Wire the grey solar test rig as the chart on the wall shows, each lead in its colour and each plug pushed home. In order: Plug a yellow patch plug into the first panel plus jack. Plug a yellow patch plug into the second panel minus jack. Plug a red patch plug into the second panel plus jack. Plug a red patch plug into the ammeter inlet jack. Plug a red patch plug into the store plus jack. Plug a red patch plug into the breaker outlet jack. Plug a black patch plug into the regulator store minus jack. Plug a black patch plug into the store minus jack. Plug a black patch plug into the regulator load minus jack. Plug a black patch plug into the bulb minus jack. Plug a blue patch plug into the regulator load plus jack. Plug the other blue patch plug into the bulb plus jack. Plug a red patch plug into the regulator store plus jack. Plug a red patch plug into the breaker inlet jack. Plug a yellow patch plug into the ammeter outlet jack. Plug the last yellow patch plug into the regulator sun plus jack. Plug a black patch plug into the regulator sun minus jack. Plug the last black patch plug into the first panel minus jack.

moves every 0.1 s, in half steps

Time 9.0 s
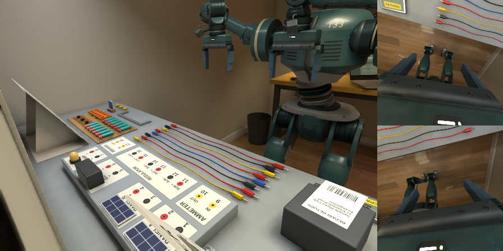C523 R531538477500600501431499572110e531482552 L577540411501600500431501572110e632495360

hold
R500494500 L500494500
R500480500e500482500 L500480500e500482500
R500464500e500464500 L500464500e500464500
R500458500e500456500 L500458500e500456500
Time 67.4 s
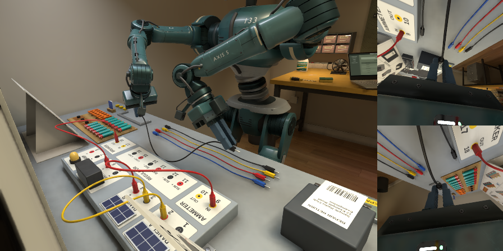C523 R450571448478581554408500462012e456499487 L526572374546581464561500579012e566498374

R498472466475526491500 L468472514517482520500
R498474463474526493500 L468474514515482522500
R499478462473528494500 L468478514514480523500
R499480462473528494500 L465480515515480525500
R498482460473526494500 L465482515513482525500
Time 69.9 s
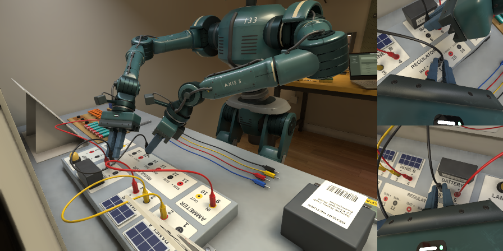C523 R441581384480577439405500532012e455514488 L468583393436576510515500599012e574519370

R500524500 L499526501
R500508500 L500508500
hold
hold
hold
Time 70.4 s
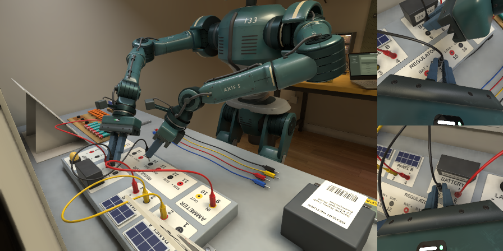C523 R441583384480577439405500532012e456516487 L468585393436577510515500599012e573520371

hold
hold
hold
hold
hold
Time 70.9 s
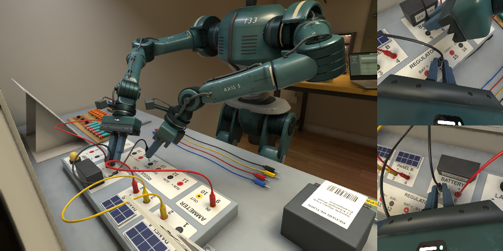C523 R441583384480577439405500532012e456516487 L468585393436577510515500599012e573520371

hold
R501508499 L501508499499500504500
R504518498497500500500 L503516500497500506500
R504524498 L503522500499500504500
R501524501 L500522500
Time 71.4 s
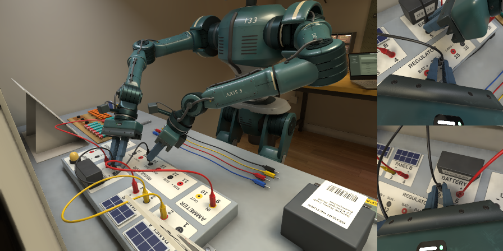C523 R442586383480576438405500532012e456518487 L468588393434574509515501599012e574523371

R500514500 L500516500
hold
hold
hold
hold
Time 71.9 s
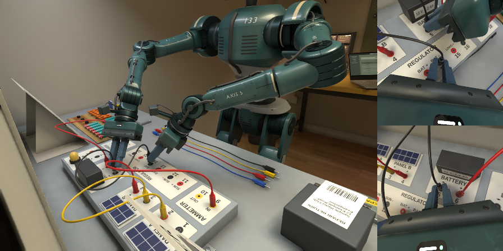C523 R442587383479576438405500532012e456518487 L469589393434574509515501599012e574524371

R500514500 L499512499
R500522500 L499518499
R501528499 L499522499
R501528499 L499528499
R501536499 L499534499
